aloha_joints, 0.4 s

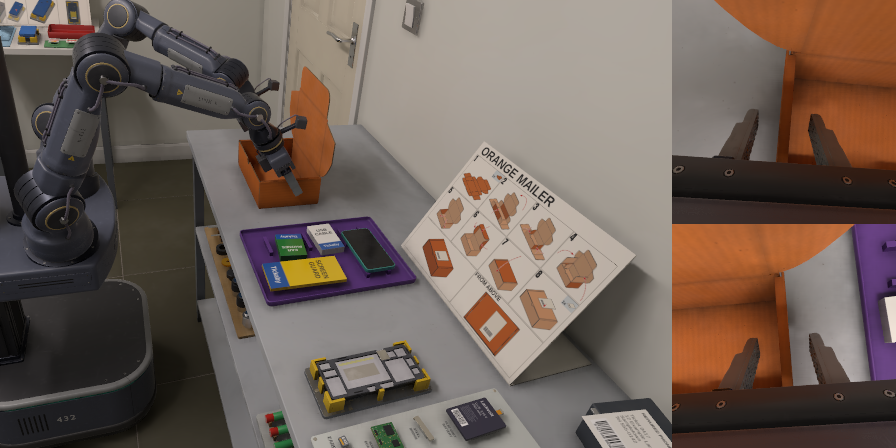R joints -23 25 -23 88 -15 40 8, 598 -218 841, 50 1 -87, 1 -100 0, 50. L joints -25 39 9 78 -47 54 52, 598 12 841, 50 1 -87, 2 -100 0, 51. Torso joints 284. Base. Camera 229 -1300 1479, 35 76 -54, 93 -34 12
[-0.435, 0.684, 0.150, 1.360, -0.823, 0.951, 0.908, 0.46, -0.408, 0.444, -0.397, 1.527, -0.270, 0.702, 0.148, 0.45, 0.284, 0.000, 0.000, 0.000]

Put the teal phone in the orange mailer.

[-0.442, 0.656, 0.167, 1.306, -0.789, 1.032, 0.854, 0.46, -0.419, 0.424, -0.394, 1.489, -0.271, 0.763, 0.143, 0.49, 0.285, 0.000, 0.000, 0.000]
